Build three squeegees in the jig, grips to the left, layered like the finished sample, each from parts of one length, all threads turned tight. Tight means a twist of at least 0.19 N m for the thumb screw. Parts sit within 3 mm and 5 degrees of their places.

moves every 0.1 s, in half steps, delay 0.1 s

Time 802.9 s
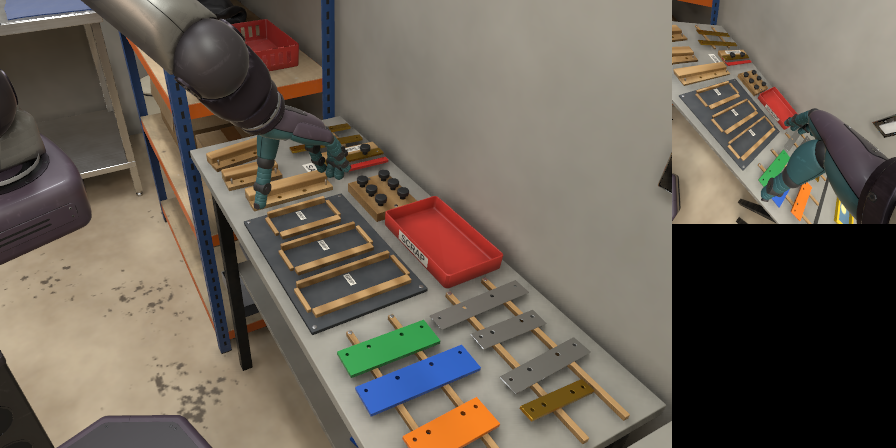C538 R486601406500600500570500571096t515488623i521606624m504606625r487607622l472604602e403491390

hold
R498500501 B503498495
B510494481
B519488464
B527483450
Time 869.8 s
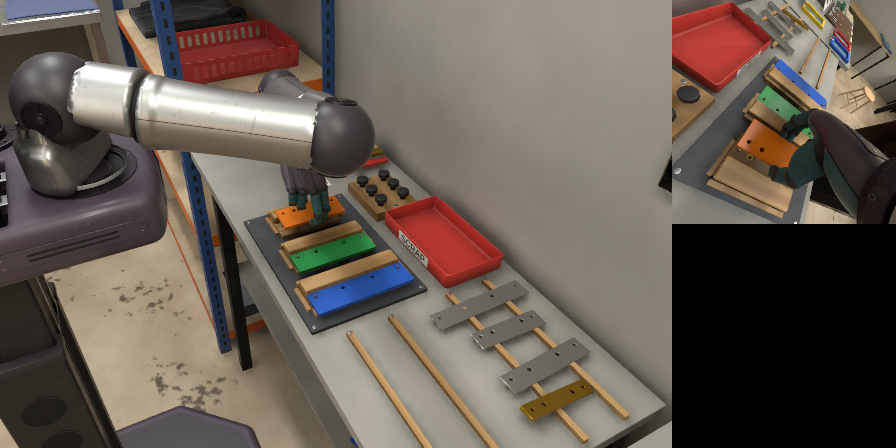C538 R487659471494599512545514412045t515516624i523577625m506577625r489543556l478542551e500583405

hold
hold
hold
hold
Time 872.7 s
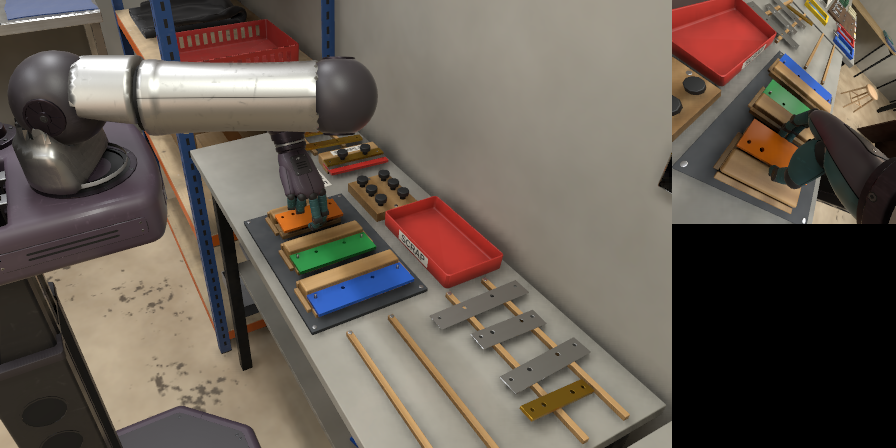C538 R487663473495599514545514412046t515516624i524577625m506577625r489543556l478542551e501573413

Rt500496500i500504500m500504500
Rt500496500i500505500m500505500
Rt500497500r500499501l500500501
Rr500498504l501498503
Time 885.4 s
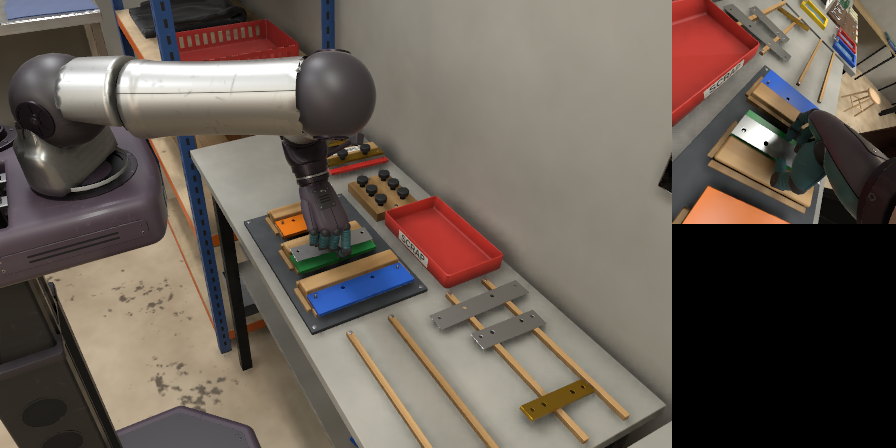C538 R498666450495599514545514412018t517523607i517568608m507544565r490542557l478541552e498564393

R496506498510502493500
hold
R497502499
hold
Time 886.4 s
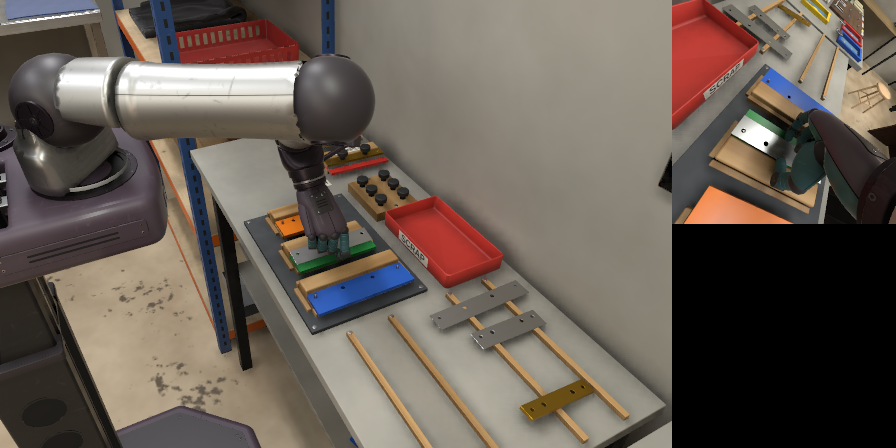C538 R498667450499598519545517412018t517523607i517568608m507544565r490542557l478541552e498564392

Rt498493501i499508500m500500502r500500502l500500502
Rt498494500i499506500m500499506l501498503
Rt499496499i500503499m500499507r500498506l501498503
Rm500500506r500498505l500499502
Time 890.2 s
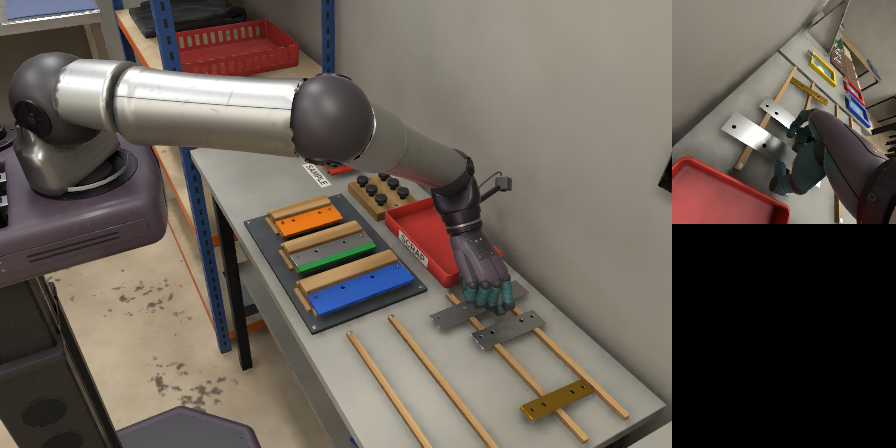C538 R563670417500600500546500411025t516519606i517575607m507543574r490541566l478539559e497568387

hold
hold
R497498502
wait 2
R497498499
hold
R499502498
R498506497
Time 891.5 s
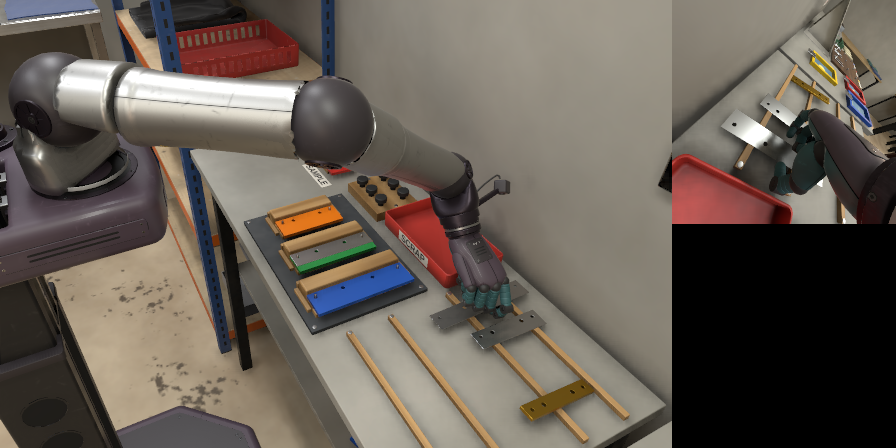C538 R563672417500600500546500411025t516519606i517575607m507543574r490541566l478539559e497569388

hold
hold
hold
Rt501505500i500495500
hold
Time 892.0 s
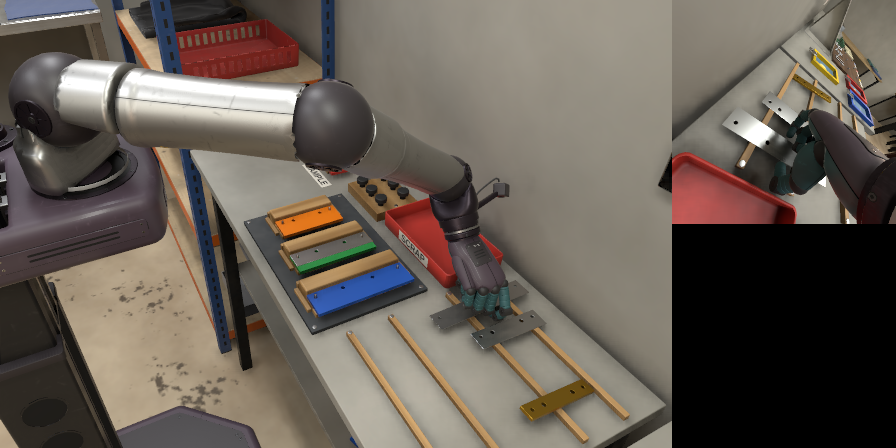C538 R563673417500600500546500411025t516519606i517575607m507543574r490541566l478539559e498570388

hold
Ri500496500
R499498498t500499500i501496500
Rt500498500i500500501
Rt500501499i500499499m500500499r500500499l501500499
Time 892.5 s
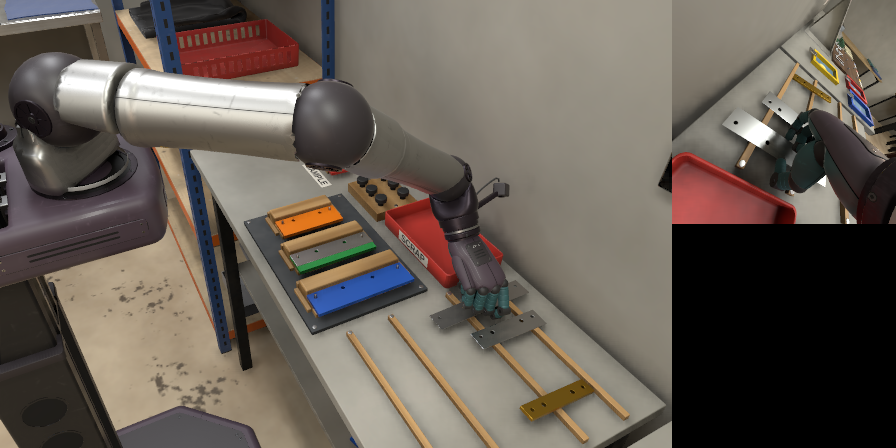C538 R563673417500600500546500411018t517523606i517569607m507543574r490541566l478539559e498570388

Rt500504499i500498499m500500497r500500497l501500497
Ri500496498
Rm500500497r500500497
R497500499m500500497r500500497l500500498
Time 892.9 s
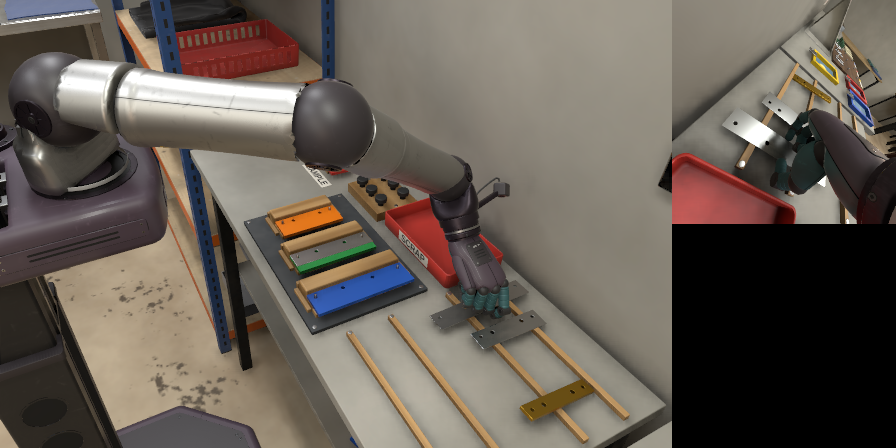C538 R563673417500600500546500411018t517523606i517569607m507543571r490540563l479539557e497570388

Rm500500497l500500498
Rt500503499m500500497r500500497l500500498
Ri501496499m500500497r500500497l500501498
hold
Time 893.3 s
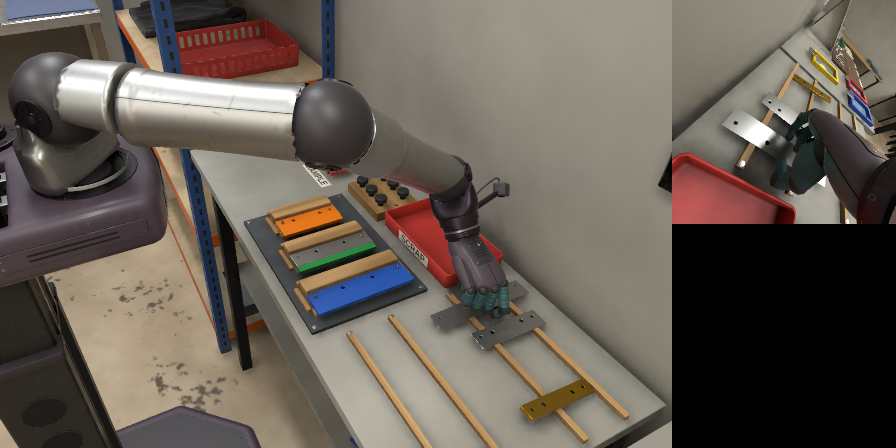C538 R563673417500600500546500411017t517524606i517569607m507543568r490540560l479540554e497570388

Rm500501498r499501498l500501498
R497488499
R496466501e494480487
R478438503m500500499r500502499e490458478
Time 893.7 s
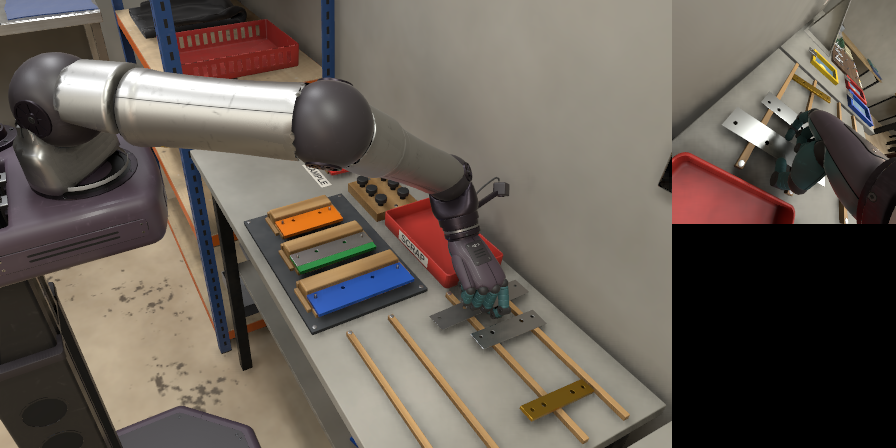C538 R562672417500600500546500411018t517524606i517569607m507544566r490541558l478541552e497570388

R452418507503500501500e483442463
R422424512507500503500e478432459
R396448515510500505500e474442453
R376474519513500508500e474458453
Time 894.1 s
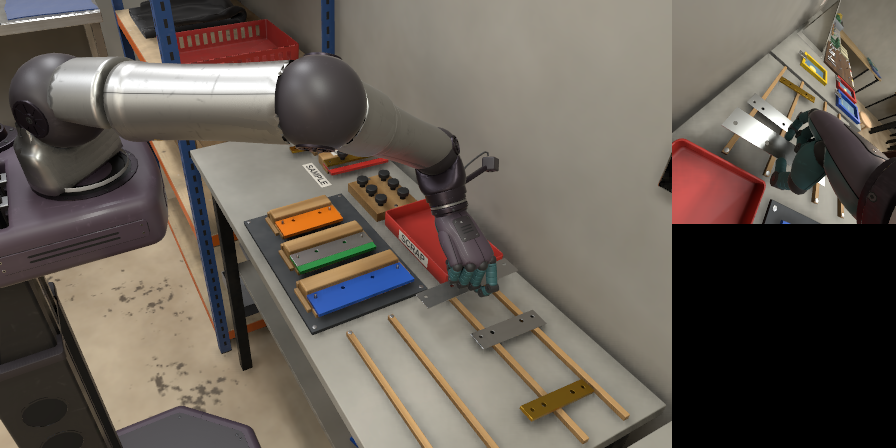C538 R554660418500600502546502411017t517524606i517569607m507544565r490543557l478541552e495561382

R368490521513500508500e475472454
R366496521514500507500
R366502521514500507500
R374510520514500507500
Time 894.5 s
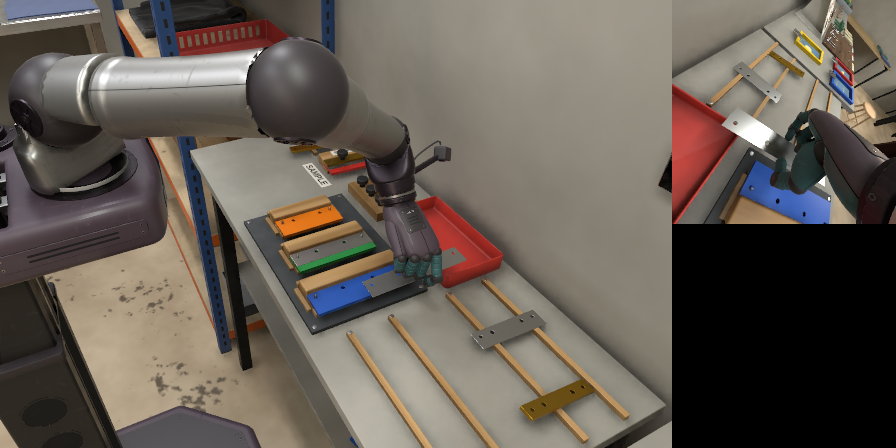C538 R531658422496599510545511412017t517524606i517569607m507544565r490543557l478541552e490554374

R388522518512500507500e491514479
R413534513509500506500
R443544508
R472538504
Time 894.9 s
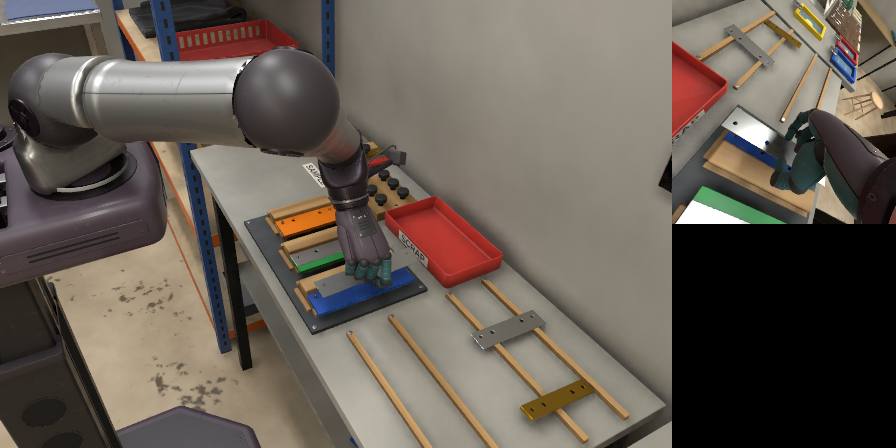C538 R512662425493598517545518413017t517524606i517569607m507544565r490543557l478541552e488555370

hold
R496508501
hold
hold
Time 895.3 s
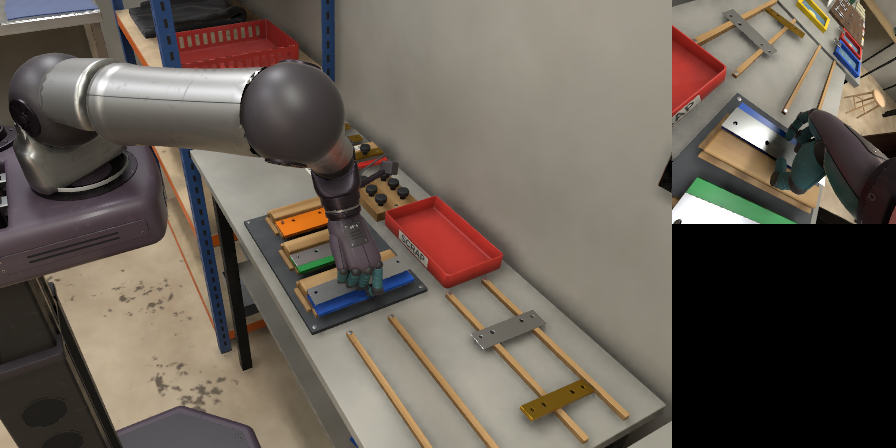C538 R510666426492598517545519413017t517524606i517569607m507544565r490543557l478541552e489558370

hold
R498500501500502500500
R496502501497504499500
R496504501
R497506499
hold
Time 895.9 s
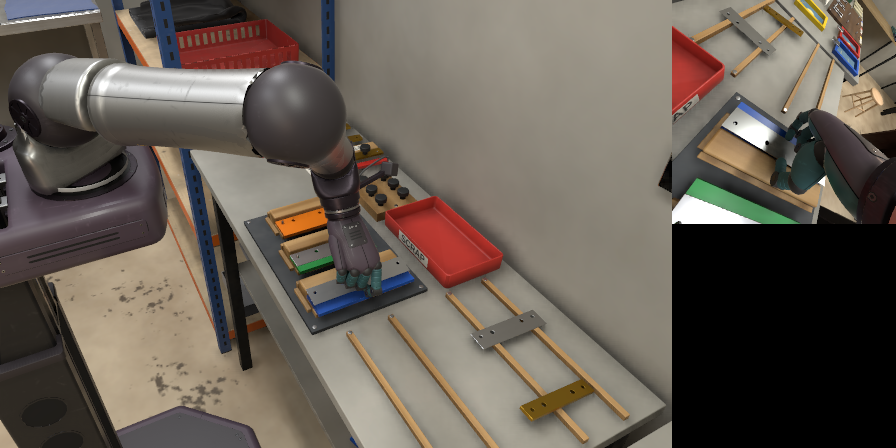C538 R510667426492598516543518412017t517524606i517569607m507544565r490543557l478541552e490559371

hold
hold
Rt500502499i500497499
Rt500501500i500499500
Rt500499500i500501500
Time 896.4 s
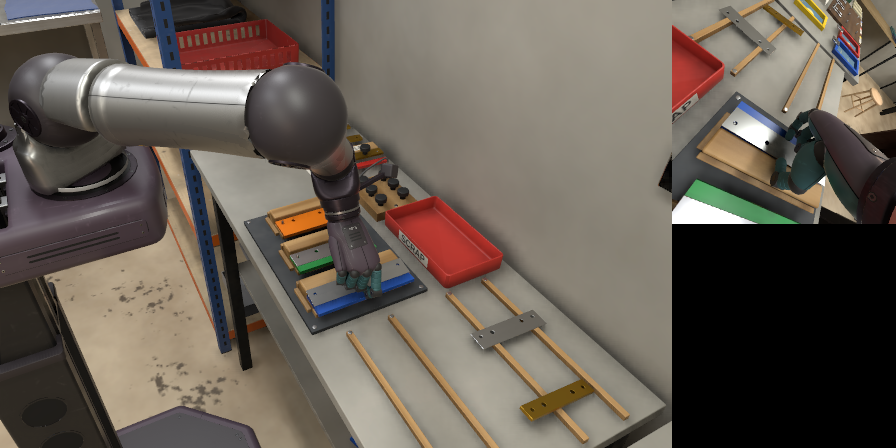C538 R510667426492598516543518412017t517524606i517569608m507544565r490543557l478541552e490559371

Rt500496500i500503500
Rt500494501i500505500
Rt499496500m500500501r500500501l500500501
Ri499503500m500499505r500500503l500499504
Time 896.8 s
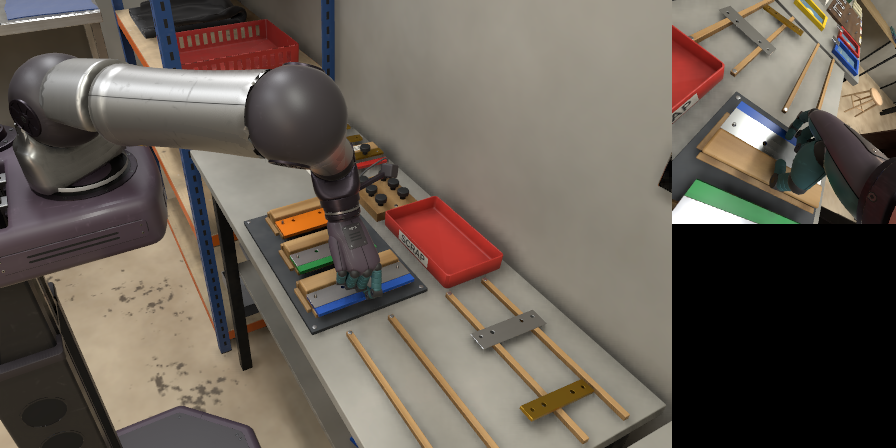C538 R510667426492598516543518412022t517521606i517572608m507544565r490543557l478541552e490559371

Rm500500506r500498506
Rm500500506r500499504l500500502
R498498501m500500505r500500503l500500502
R498494501r500500502
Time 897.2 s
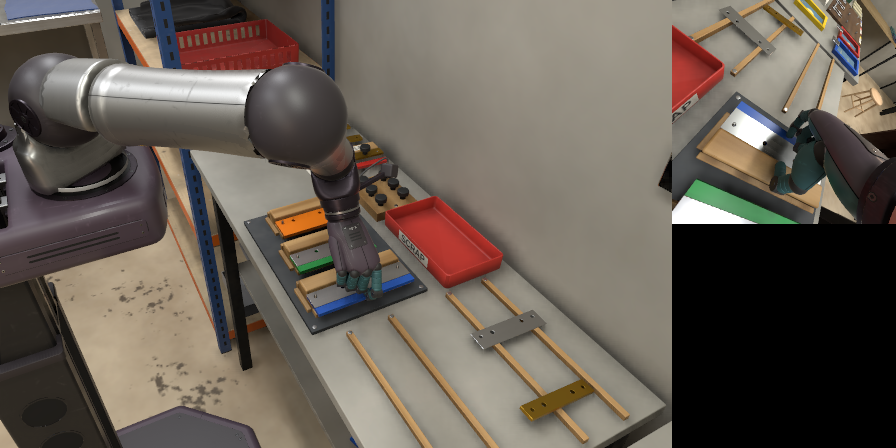C538 R510667426492598516543518412025t516519606i516575608m507544570r490541562l478540556e490559371

R500474500r500500502
R503454498496500498500l501500502
R522440493488500493500r500500502
R541442485479500490500r500499501e503462527
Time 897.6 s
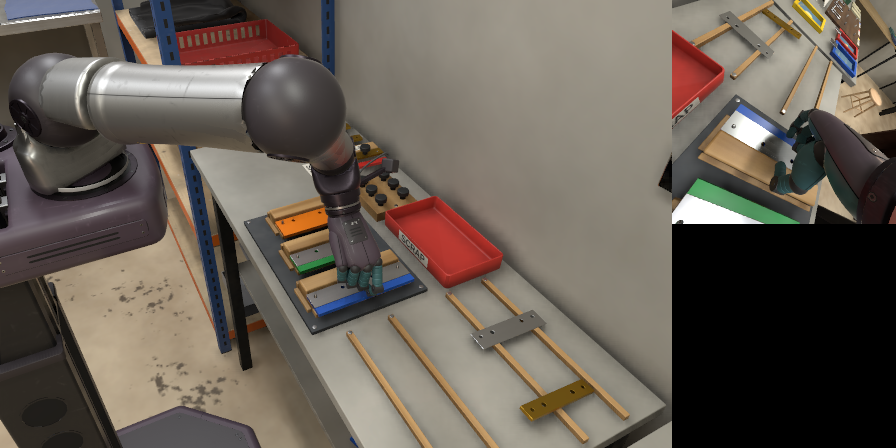C538 R510664426493598516543517412025t516519606i516575608m507543574r490541564l478540557e489556371

R559458481476500489500r500499501e509478532
R561478480479500490500r500499501l500499501
R542492484486500493500
hold
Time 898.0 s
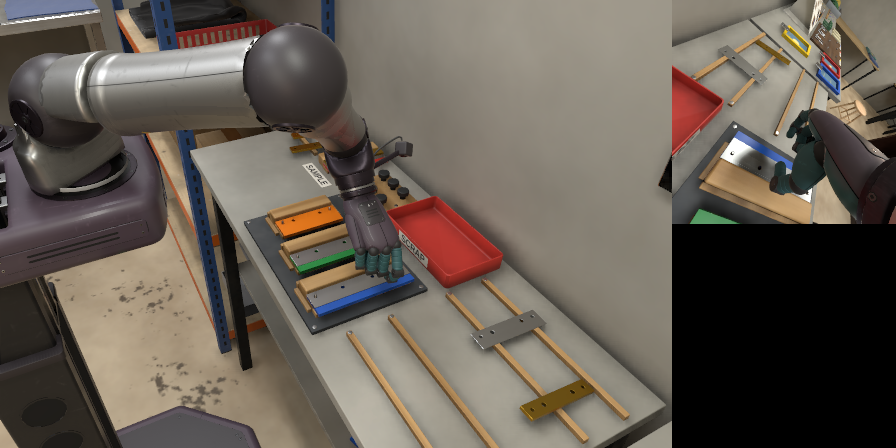C538 R519656423498600503544504410025t516519606i516575608m507543574r490540566l479540559e490551376

hold
hold
hold
R521498491t500499500
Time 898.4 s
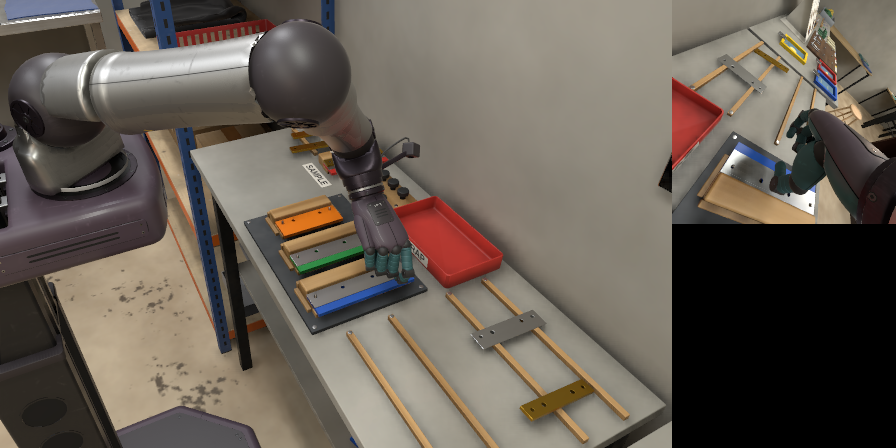C538 R522656421500600500544500410025t516519606i516575608m507543574r490540566l478539559e491551377

R546498482
R576498470
R596500464
R607500459500502500500e502520492
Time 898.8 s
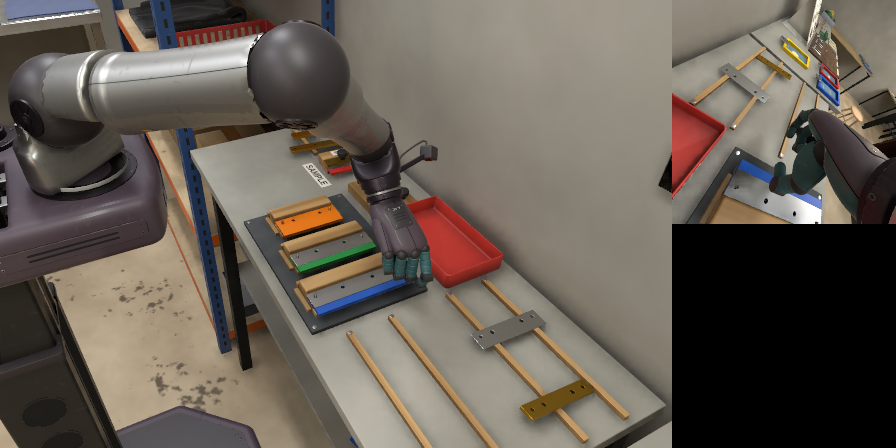C538 R531656418500600500544500410026t516518606i516575608m507543574r490540566l478539559e490551377

R610498457
R612498456
R613500457
R611512459499502498500
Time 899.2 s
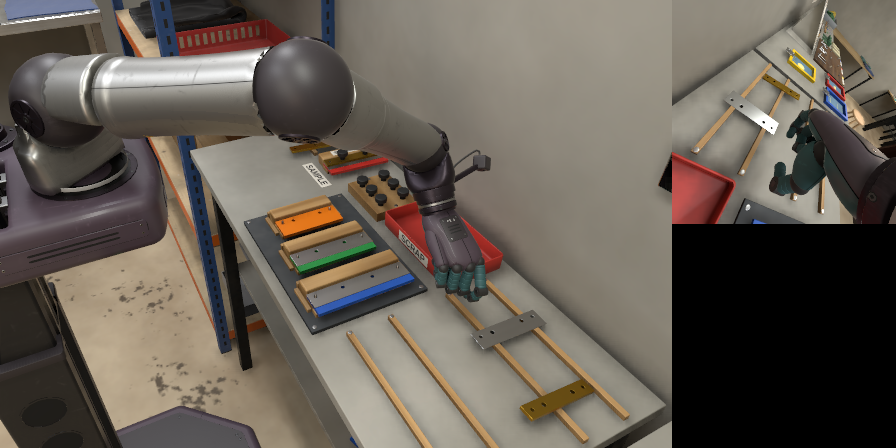C538 R551656410499600500543500410026t516518606i516575608m507543574r490540566l478539559e491555376

R603526460
R579546468
R553558480
R528560489
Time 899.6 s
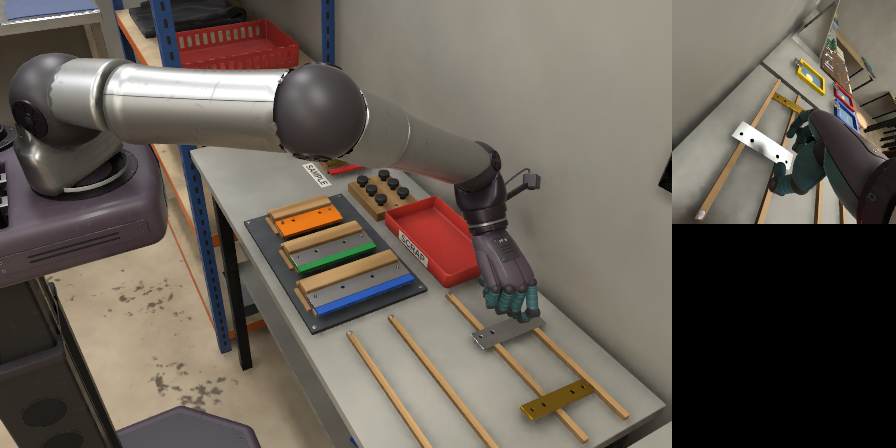C538 R569661403499600500542500409026t516518606i516575608m507543574r490540566l478539559e494563381

R511552495
R503532498
hold
R498502501
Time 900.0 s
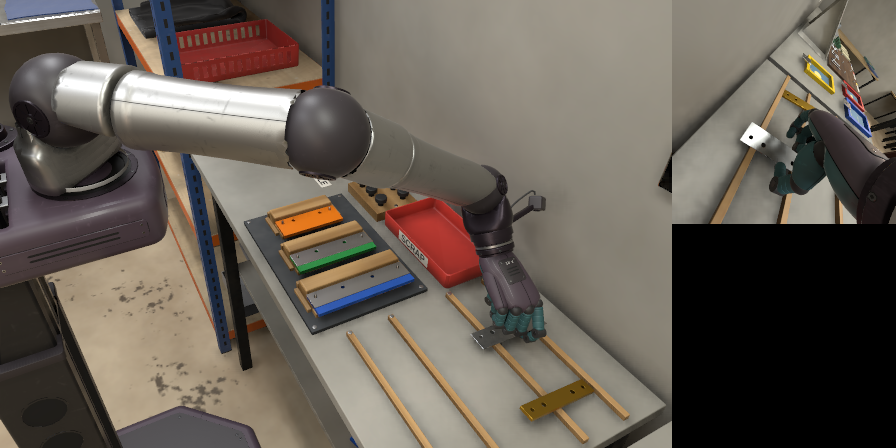C538 R572670402499600500542500409026t516518606i516575608m507543574r490540566l478539559e496570384

hold
hold
R497504499
R497510499502502499500
R497514499
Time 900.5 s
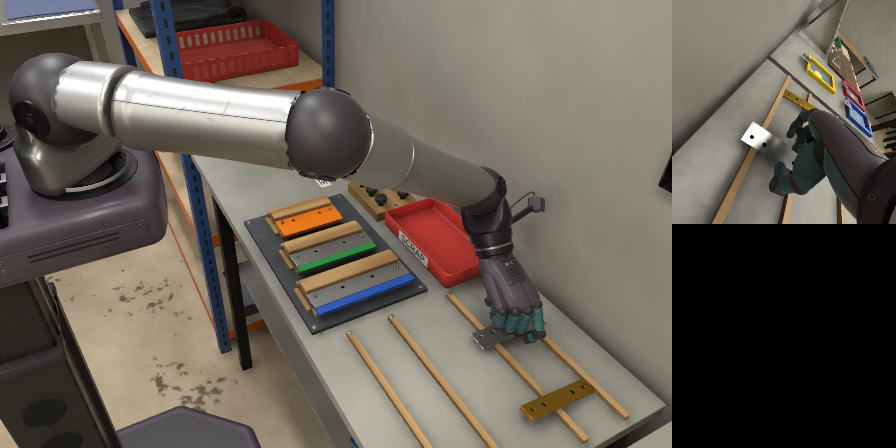C538 R572670402500600500542500409026t516518606i516575608m507543574r490540566l478539559e496571384

R497514499
R497510499
R497506499
R497502499
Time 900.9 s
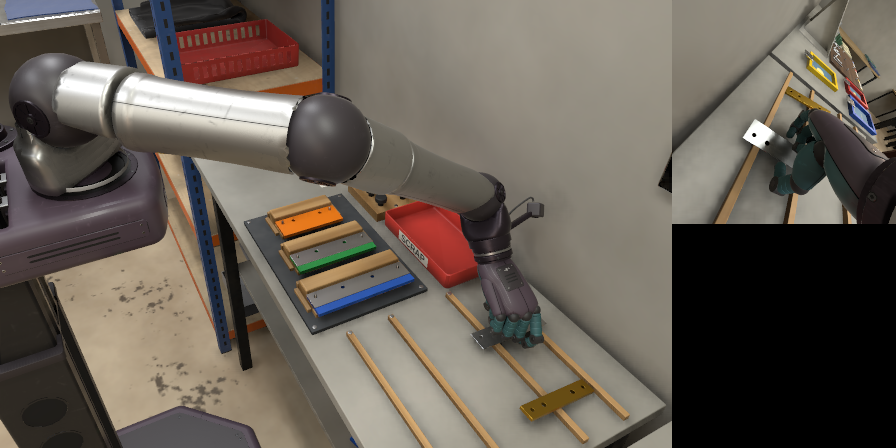C538 R571673402500600500542500409026t516518606i516575608m507543574r490540566l478539559e496572384

hold
Rt501504500i501495500
hold
Rt501504500i501495500
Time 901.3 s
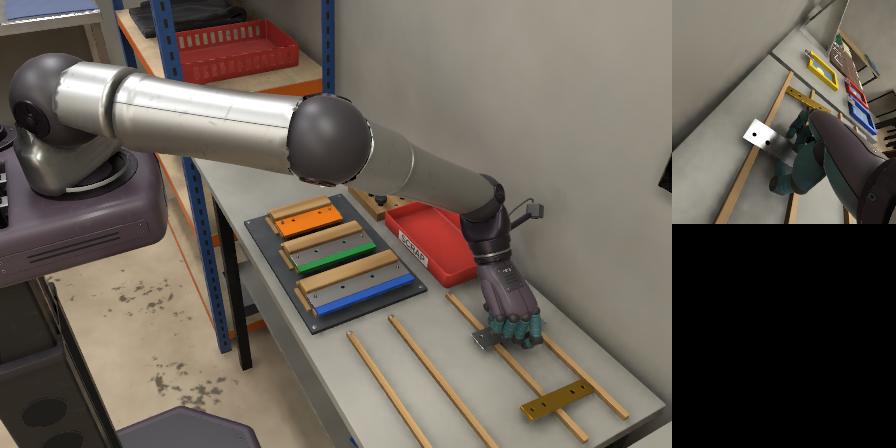C538 R571673402500600500542500409023t516520606i517573608m507543574r490540566l478539559e496573384

Ri500495500
Rt500502500i500495500
Rt499498500i500499499
Rt499501499i500498498m500500498r500500498l501500498
Rt500502499m500500497r500500497
Rt501504499i501496499m500500497l501500497
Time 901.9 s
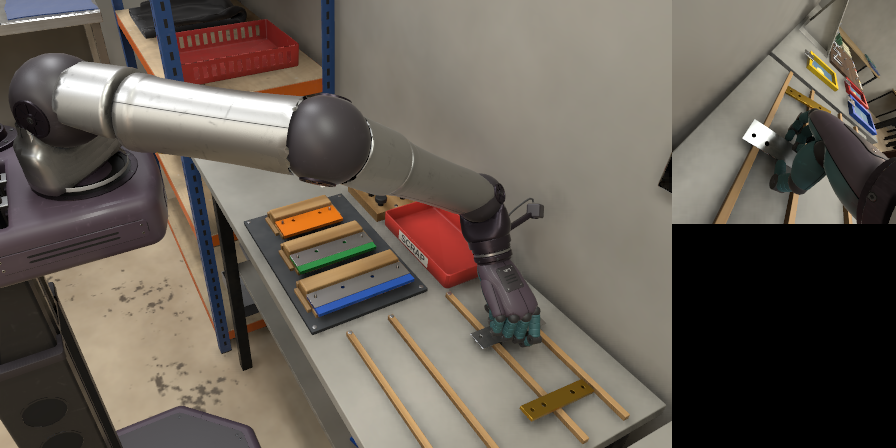C538 R571673402500600500541500409020t516521606i517568607m507543573r490540566l479539559e496573384

Rm500500497r500500497l501500497
Rm500500497r500500497
Rt500502500m500500497r500500497l500500498
Rm500500497r500500497l500501498
